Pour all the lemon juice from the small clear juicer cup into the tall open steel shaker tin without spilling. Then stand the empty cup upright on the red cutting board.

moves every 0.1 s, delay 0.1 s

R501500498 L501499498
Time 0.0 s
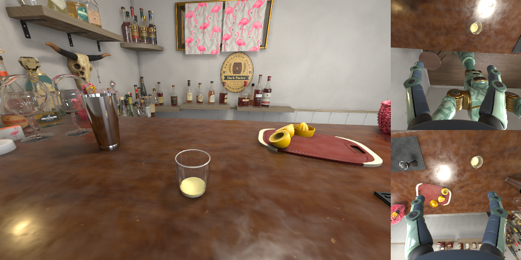C520 R533441313500600500401500512083t500451596i500549597e553421258 L465439312500600500599500489083t500550596i500451597e436421261

L506504502501496499500
L515512509503490498500e502507513
L525521516504484496500e502514522
L534529521505478493500e506515525
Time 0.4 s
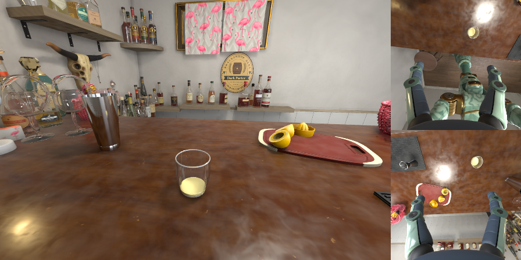C520 R533441313500600500401500512083t500451596i500549597e553422258 L471444317503600504600497503083t500550596i500451597e437424266

L539533521503474490500
L540535518501472487500e509512520
R500499497 L538534513499472486500e506514519
L535533509496473485500
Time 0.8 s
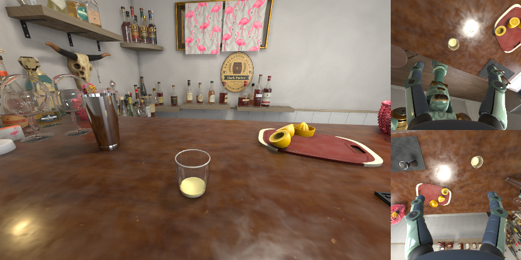C520 R533441313500600500401500512083t500451596i500549597e553421258 L486458325516598510591482537083t500550596i500451597e439427272

L531531506494474484500
L528529504492475483500
L526527501490476483500
L524525500488477484500
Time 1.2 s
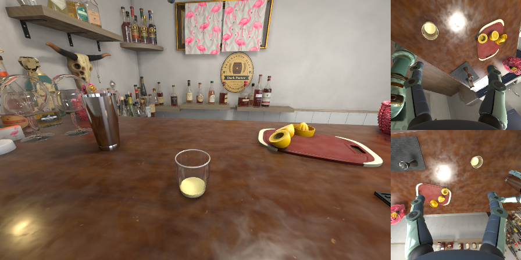C520 R533441313500600500401500512083t500451596i500549597e553421258 L502473328538592509559468574083t500550596i500451597e440434279

L521523498486477485500
L519521497485477485500
L516519496484478486500
L514518495483479486500e500510507
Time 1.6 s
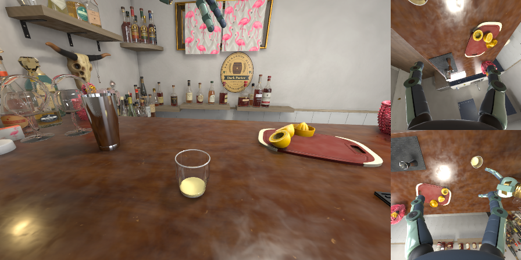C520 R533441313500600500401500512083t500450596i500549597e553421258 L511483328556583506523478595083t500550596i500451597e440439282

L513517495482480486500
L511516495481480487500
L509515495480480487500
L507514494479481488500
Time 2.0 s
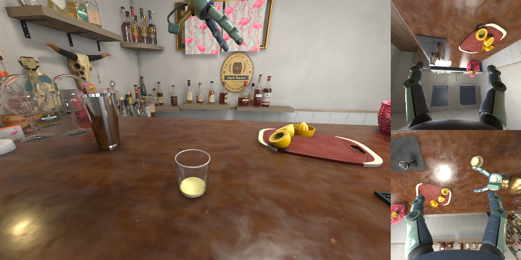C520 R533441313500600500401500512083t500451596i500549597e553421258 L516490326571570504490505599083t500550596i500451597e438444285

L505513494479482488500
L505513494479482489500
L503513494478482489500
L502512494477483489500
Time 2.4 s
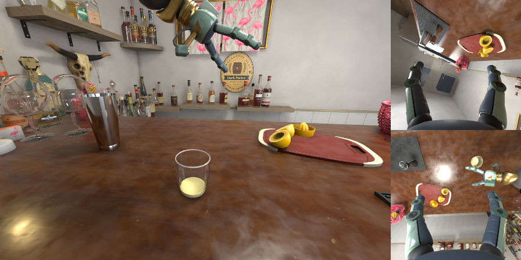C520 R533441313500600500401500512083t500451596i500549597e553421258 L518496324582558504467541585083t500550596i500451597e435450287

L500511495477483489500
L499511495477484490500
L498511495476484490500
L497511494476484490500
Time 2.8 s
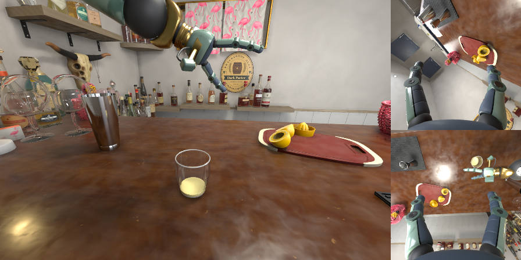C520 R533441313500600500401500512083t500451596i500549597e553421258 L518501323589545507459573555083t500550596i500451597e430458288

L495511494476484490500
L494511495476485490500
L494511495475485490500
L493511495475485490500
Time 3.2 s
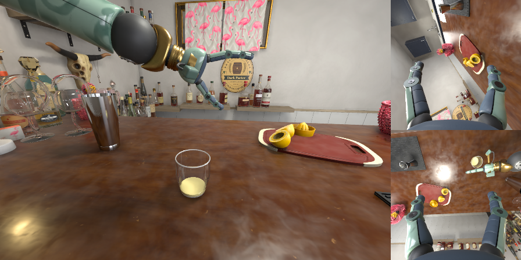C520 R533441313500600500401500512083t500451596i500549597e553421258 L516505321592536513462591519083t500550596i500451597e425465287

L491512495475485490500
L490512494476485490500
L490512494476486491500
L489512494475486491500
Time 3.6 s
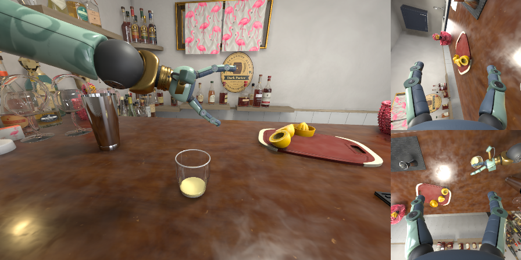C520 R533441313500600500401500512083t500450596i500549597e553421258 L511512320593527524480593471083t500550596i500451597e417479283

L488512494475485490500
L487512494475485490500
L487512493475485490500
L486513492476485490500
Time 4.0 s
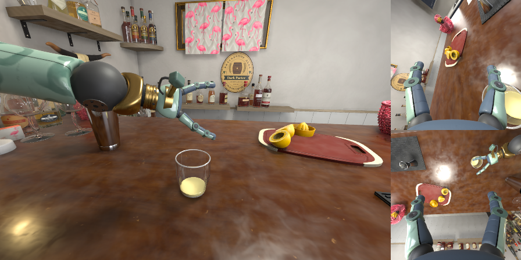C520 R533441313500600500401500512083t500451596i500549597e553421258 L505517318590524535505576435083t500550596i500451597e411491275

L485514491476485490500
L484514491475485490500
L484514491476485490500
L483514490476484490500
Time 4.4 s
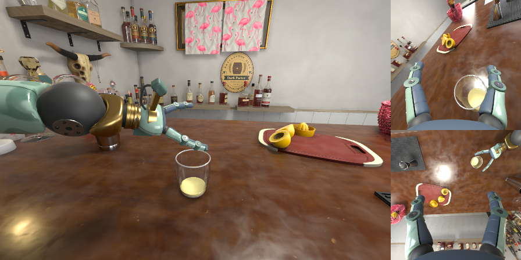C520 R533441313500600500401500512083t500450596i500549597e554421258 L499523315586525545529549418083t500550596i500451597e408500267

L483513489477484490500
L483513488478484490500
L485512489481486492500
L488509491484488493500
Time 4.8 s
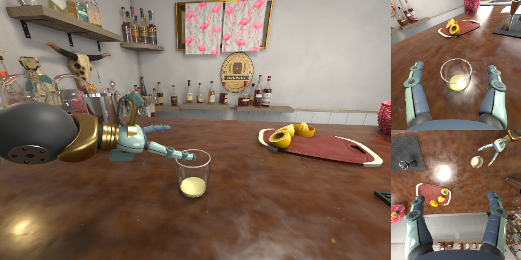C520 R533441313500600500401500512083t500450596i500549597e553422258 L490530310577530556556510418083t500550596i500451597e405510251

L493505494490492495500
L497502496
L500500498
hold
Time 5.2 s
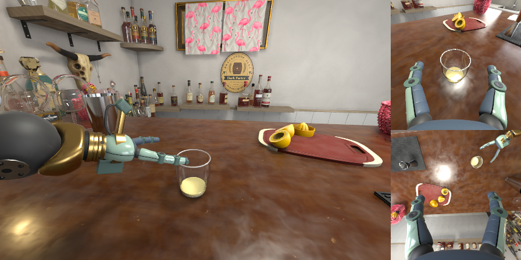C520 R533441314500600500401500512083t500450596i500549597e553422258 L488531309574532559562500422083t500550596i500451597e404512248

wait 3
L502498497
hold
L502499498
hold
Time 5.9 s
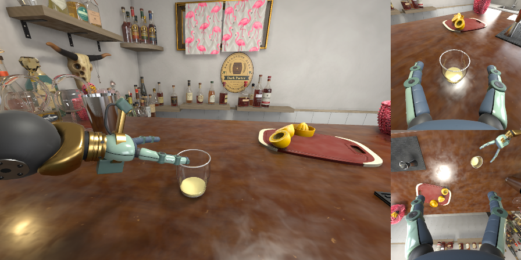C520 R533441313500600500401500512083t500450596i500549597e553422258 L488531309574532559562500422083t500550596i500451597e404512247

hold
L506510502
L512521506
L517525510
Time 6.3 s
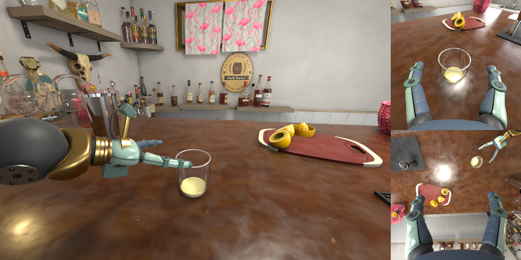C520 R533441313500600500401500512083t500451596i500549597e554422258 L490534310574532559562500422083t500550596i500451597e406514248

L519526512
L518522511
L516516509
L512510507
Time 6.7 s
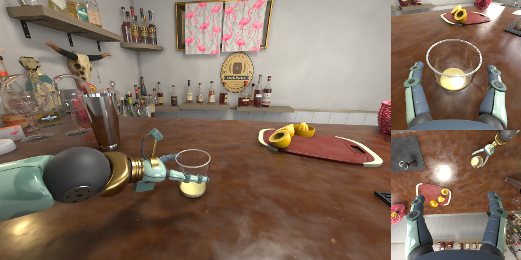C520 R533441313500600500401500512083t500450596i500549597e553422258 L498545316574532559562500422083t500550596i500451597e416524252

L509505505
L505502502
hold
hold
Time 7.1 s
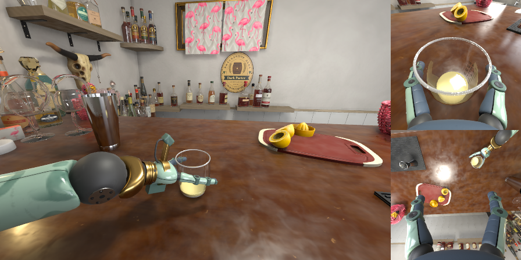C520 R533441313500600500401500512083t500450596i500549597e553422258 L500547318574532559562500422083t500550596i500451597e419525254

hold
hold
L500499499
L499499500
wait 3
Lt500495500i500505500
hold
Lt500495500i500505500
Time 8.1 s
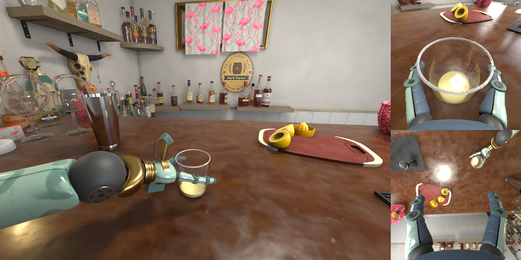C520 R533441313500600500401500512083t500450596i500549597e553422258 L499547318574532559562500422083t500547597i500453597e418525254

Lt500496500i500504500
Lt500496500i500504500
Li500504500
Lt500497500i500504500
Li500504500
Lt500497500i500504500
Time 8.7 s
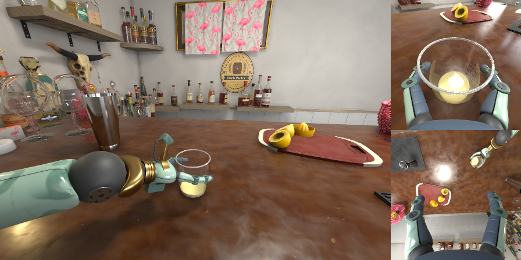C520 R533441313500600500401500512083t500451596i500549597e553422258 L499547318574532559562500422069t500540597i500460597e418525254

Lt500497500i500504500
Li500506501
Lt500489501i500519500
Lt500481500i500531496
Lt500478499i500532495
L500494498500499500500t500477498i500533494
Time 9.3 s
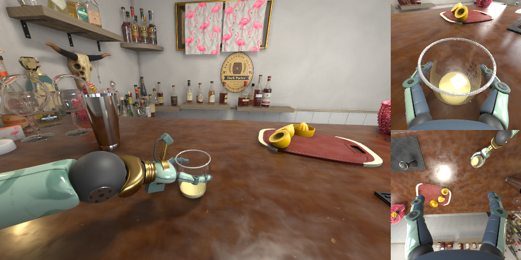C520 R533441313500600500401500512083t500451596i500549597e553422258 L499547318574532559562500422062t500537597i500465597e418525254

L500484499
L497472500500497500500
L492461503500495500500
L485455506500493500500
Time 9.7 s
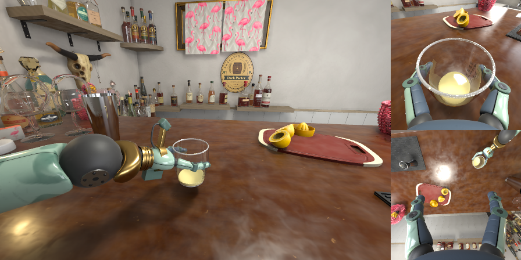C520 R533441313500600500401500512083t500451596i500549597e553422258 L498538319572532561565500424061t500536596i500464597e417524254

L477454509500490500500e486483506
L471458512500488500500
L466462515500486500500
L463467517500485500500
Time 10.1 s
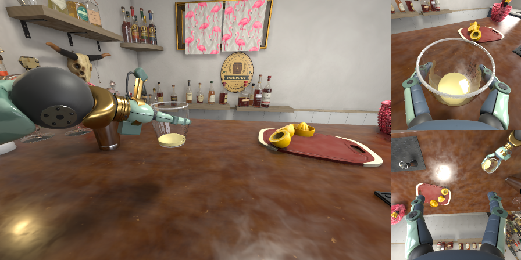C520 R533440313500600500401500512083t500450596i500549597e553422258 L485517325559532574578500437061t500536596i500464597e410515255

L460472518500485500500
L458476519500484500500
L457479520500484500500e489483498
L457482521500484500500e490483499
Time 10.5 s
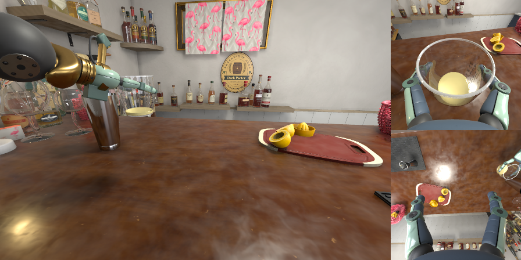C520 R533440313500600500401500512083t500450596i500549597e553421258 L465507334540532586591499458061t500536596i500464597e404507254

L456484521500485501500
L455487521500486501500
L454489521500486500500
L454491521501486500500
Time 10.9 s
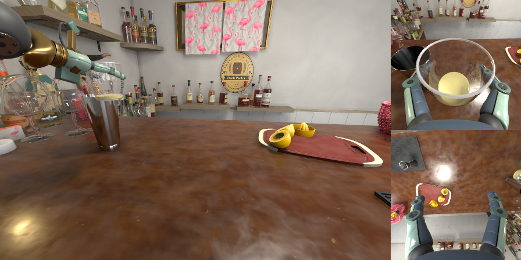C520 R533441313500600500401500512083t500450596i500549597e554422258 L444501344520533592598500479061t500536596i500464597e401502253

L454493521501488500500
L454496522500489500500e499493505
L455497521500490500500
L460498518500492500500
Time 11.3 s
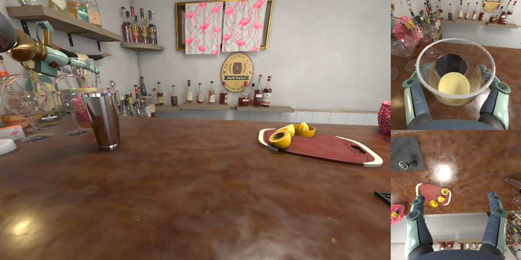C520 R533441313500600500401500512083t500450596i500549597e554422258 L423499354504533594600500496061t500536596i500464597e401499255

L468499514500495500500
L481500508500497501500
L493499502
hold
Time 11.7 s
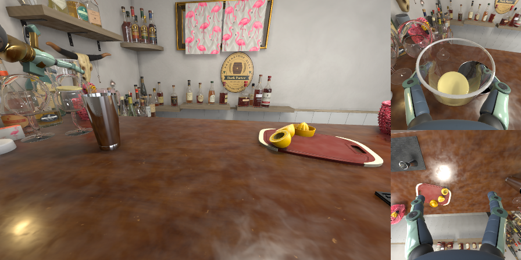C520 R533440313500600500401500512083t500450596i500549597e554421258 L413499358499533594600500501061t500536596i500464597e401498257

hold
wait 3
L503499498
hold
hold
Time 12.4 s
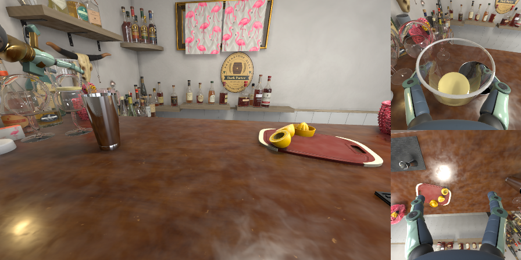C520 R533440313500600500401500512083t500450596i500549597e554422258 L414499358499533595600500501061t500536596i500464597e401498257

hold
L500498499500502504500
L499497501500503509500
L498497503501504514500
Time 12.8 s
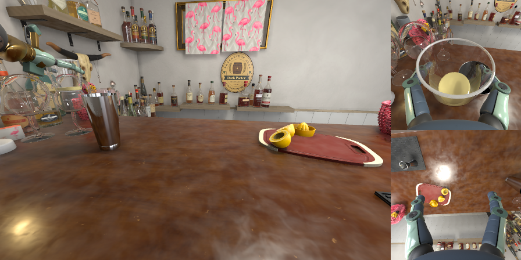C520 R533440313500600500401500512083t500451596i500549597e554422258 L413499359499533594600505499061t500536596i500464597e401498257

L498498506500506517500
L499500508499507518500
L499503508499506518500
L499505508498506518500
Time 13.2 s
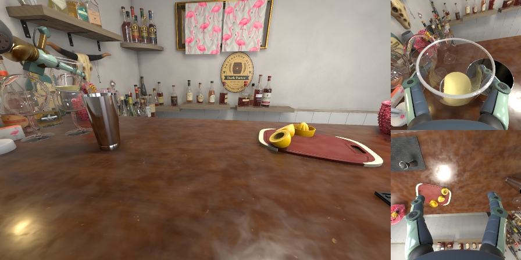C520 R533441313500600500401500512083t500450596i500549597e554422258 L412500363499534594594533490061t500536596i500464597e402496260

L500506508497507518500
L500506508497507517500
L501506507496507517500
L501504505495507517500
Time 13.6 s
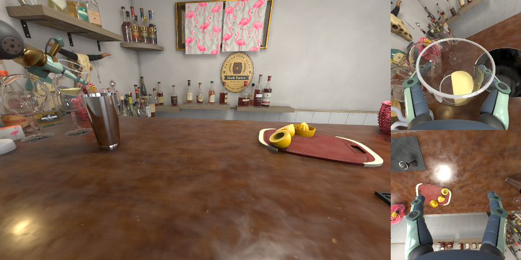C520 R533440313500600500401500512083t500451596i500549597e554421258 L411503367499539592580555478061t500536596i500464597e405495265

L501502503494507517500
L502501501494508516500
L503500499494508516500
L503499499494508516500
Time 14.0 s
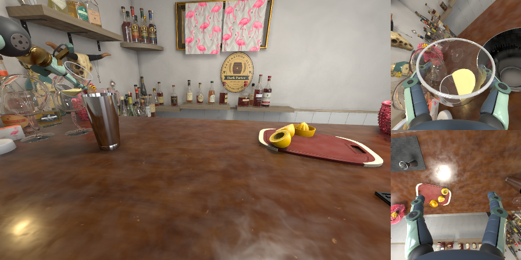C520 R533440313500600500401500512083t500451596i500549597e554421258 L412504369499546589564569465061t500536596i500464597e406493267

L503498500494509516500
L503497501495509515500
L503497501496508514500
L504498500497508513500
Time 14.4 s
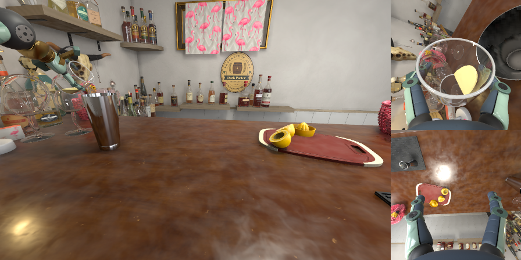C520 R533440313500600500401500512083t500450596i500549597e554421258 L412504370499554584538578450061t500536596i500464597e408491271

L504497500498508512500
L503498501498507511500
L503498501499507510500t500478498i500534493
L504498501500507510500
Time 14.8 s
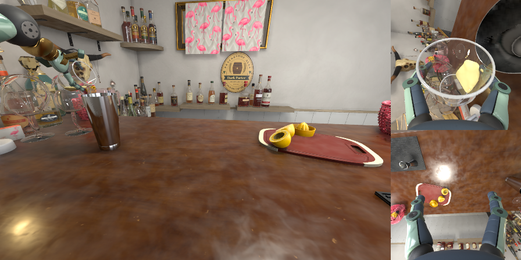C520 R533440313500600500401500512083t500450596i500549597e554421258 L413504371499556583518581445061t500536596i500464597e409490272

L505498501501507511500
L505498500502507511500
L505498500502507510500
L505498500503507510500
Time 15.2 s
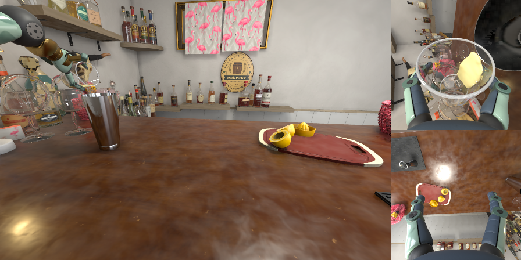C520 R533440313500600500401500512083t500450596i500549597e554421258 L415504372499555583501583445061t500536596i500464597e409490273

L505498500504507511500e500497501
L505498499504506511500
L505498499504506510500
L505499499504506510500
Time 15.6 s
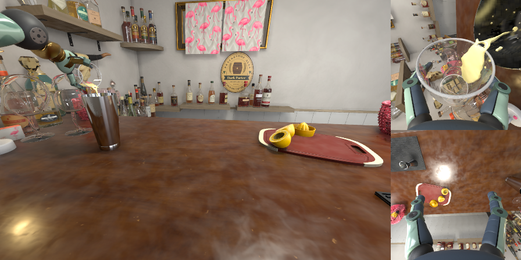C520 R533441313500600500401500512083t500450596i500549597e554421258 L417503372499550587480585451061t500536596i500464597e409489272

L506499499505506511500
L506499498506506512500
L506500497506506512500
L507499497507506514500
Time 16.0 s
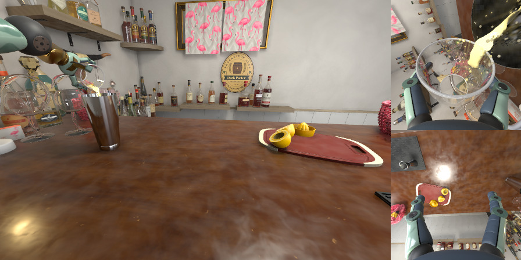C520 R533441313500600500401500512083t500450596i500549597e554421258 L419503373499543590461583460061t500536596i500464597e408490271

L507499497509506515500
L508499497510506515500
L508498496510505515500
L507498495509504514500
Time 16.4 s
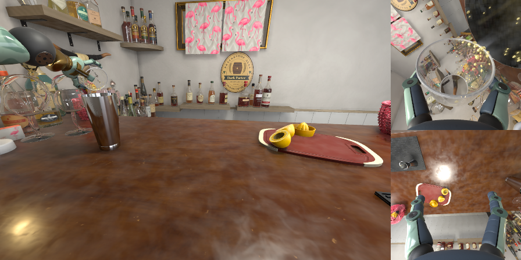C520 R533441313500600500401500512083t500451596i500549597e554421258 L422503372499529596439576476061t500536596i500464597e407492269

L506498496508503512500
L504498497505502507500
hold
hold
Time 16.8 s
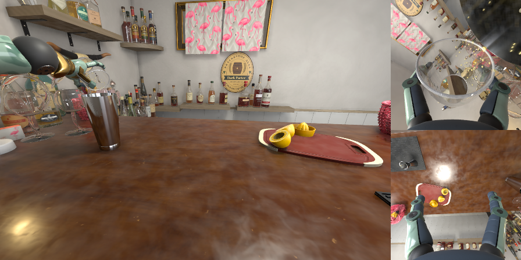C520 R533441313500600500401500512083t500451596i500549597e554421258 L423503371499522598430570483061t500536596i500464597e407494268

hold
hold
hold
hold
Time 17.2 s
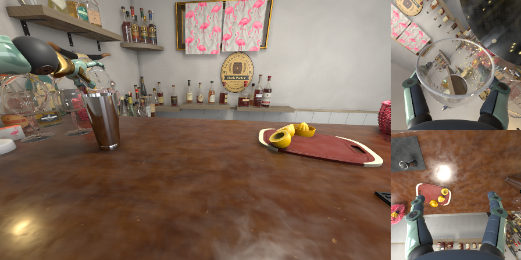C520 R533441313500600500401500512083t500450596i500549597e554421258 L423503371499522597430570483061t500536596i500464597e407494268

hold
hold
hold
hold
